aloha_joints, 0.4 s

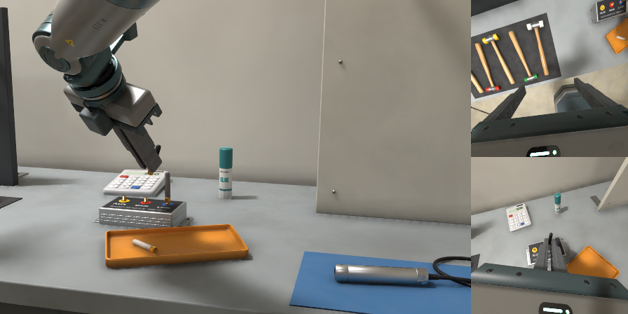R joints 94 12 -114 70 -126 53 -82, 888 -55 106, 70 -2 -71, -22 -95 -20, 7. L joints 101 39 -90 85 98 -98 47, 674 261 245, 0 0 -100, 0 -100 0, 128. Torso joints 631. Camera 131 -462 280, 93 32 -19, 33 -94 2
[1.765, 0.674, -1.564, 1.486, 1.710, -1.709, 0.822, 1.00, 1.640, 0.203, -1.985, 1.226, -2.196, 0.923, -1.436, 0.06, 0.631]

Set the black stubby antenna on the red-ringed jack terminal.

[1.765, 0.674, -1.564, 1.486, 1.710, -1.709, 0.822, 1.00, 1.594, 0.159, -2.096, 1.256, -2.544, 0.894, -1.371, 0.00, 0.631]
